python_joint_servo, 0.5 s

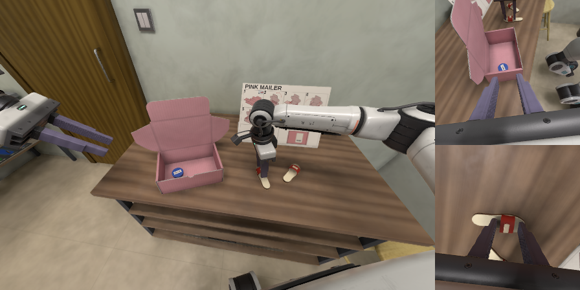R joints 85 47 -94 101 -100 94 -25, 455 -275 705, -3 -21 -98, 99 -17 0, 43. L joints 101 59 -94 83 -44 78 -69, 502 212 898, 0 -71 -71, -100 0 0, 36. Torso joints 192. Base. Head -14 43. Camera 151 -19 1166, 71 -17 -68, -24 -97 0
right.servo_j([1.487, 0.817, -1.646, 1.769, -1.747, 1.638, -0.441])
right.gripper.move(0.043)
left.servo_j([1.765, 1.036, -1.647, 1.456, -0.760, 1.356, -1.199])
left.gripper.move(0.036)
torso.move(0.192)
base.move(0.000, 0.000, 0.000)
head.move(-0.238, 0.750)

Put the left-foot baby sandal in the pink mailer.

right.gripper.move(0.037)
base.move(0.000, 0.000, 0.001)
head.move(-0.236, 0.750)
